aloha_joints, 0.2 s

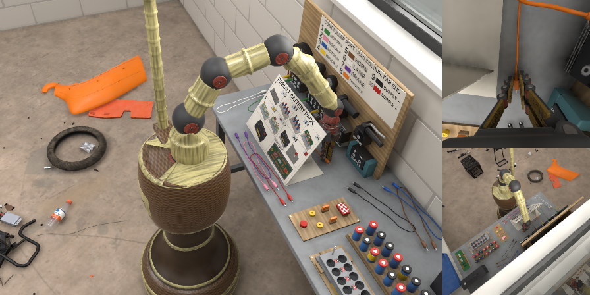R joints 9 29 34 81 -10 34 77, 634 -120 22, 2 -10 -100, 98 21 -1, 12. Torso joints 221. Base. Camera -317 -1193 1483, 26 64 -72, 93 -37 1
[0.156, 0.500, 0.599, 1.418, -0.168, 0.595, 1.342, 0.09, 0.221, 0.000, 0.000, 0.000]

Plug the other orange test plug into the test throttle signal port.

[0.157, 0.461, 0.584, 1.436, -0.160, 0.629, 1.313, 0.05, 0.221, 0.000, 0.000, 0.000]
